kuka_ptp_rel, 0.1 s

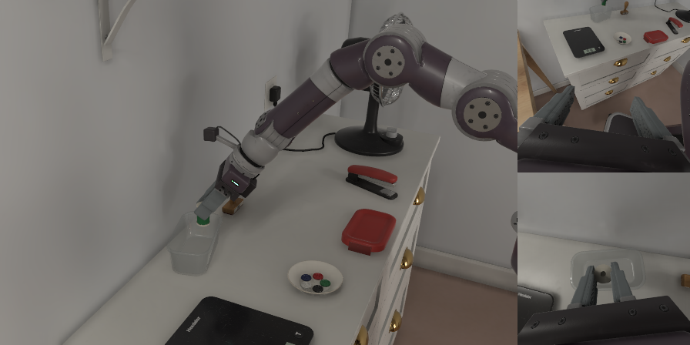R joints 49 61 -3 80 64 16 97, 516 -620 119, 56 -24 -79, -41 -91 -1, 26. L joints 3 6 24 136 88 50 16, 326 31 226, 17 -76 -63, -98 -19 -3, 94. Torso joints 722. Camera 818 390 733, -34 -82 -45, -93 36 4

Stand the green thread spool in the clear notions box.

R: PTP_REL {A1 -0.25, A2 2.98, A3 -1.03, A4 -2.91, A5 -2.94, A6 0.33, A7 3.25}
R: GRIP(20.0)
L: PTP_REL {A1 -0.05, A2 0.04, A3 0.00, A4 -0.05, A5 0.03, A6 -0.02, A7 0.03}
